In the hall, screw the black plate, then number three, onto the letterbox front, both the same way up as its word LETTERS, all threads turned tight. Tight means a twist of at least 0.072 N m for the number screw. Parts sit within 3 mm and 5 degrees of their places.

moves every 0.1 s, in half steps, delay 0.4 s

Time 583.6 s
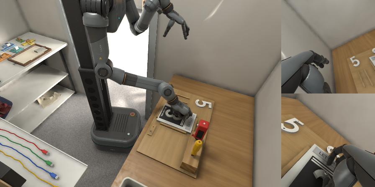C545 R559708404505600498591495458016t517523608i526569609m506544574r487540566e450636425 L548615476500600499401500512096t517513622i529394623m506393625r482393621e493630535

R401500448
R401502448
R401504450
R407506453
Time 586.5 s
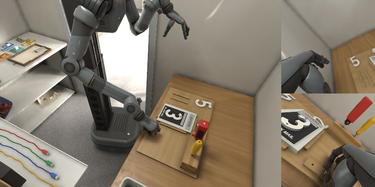C545 R513715381504600498590496457004t517531607i525559609m506544575r487540567e416626418 L548614476500600499401500512096t517513622i529394623m506393625r482393621e493630535

Rt500499500i500499500
Rt500502499i500498498m500500499r500500499
Rm500500497r500500497
R500500500t501503499i500497499
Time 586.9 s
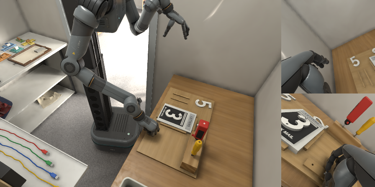C545 R513715381504600498590496457000t517534608i525554609m506544575r487540567e416626418 L548614476500600499401500512096t517513622i529394623m506393625r482393621e493630535

R500490500m500500497r500500497
R500480500m500500497r500500497
R500478500t500503499m500500497
R500480500m500500497r500501498
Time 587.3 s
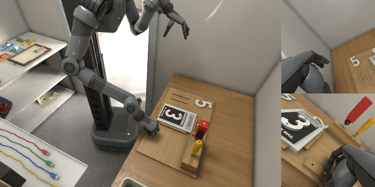C545 R513715381504600499590496457000t517534607i524553609m506544573r487540564e415626418 L548614476500600499401500512096t517513622i529394623m506393625r482393621e493630535

R500488500
hold
hold
R502478500
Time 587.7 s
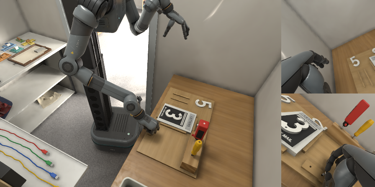C545 R513711381504600499590496457000t517534608i524553609m506544570r487540562e414624417 L548614476500600499401500512096t517513622i529394623m506393625r482393621e493630535

R505458505
R520460526502500502500
R540476552501500504500
R557488569501500506500
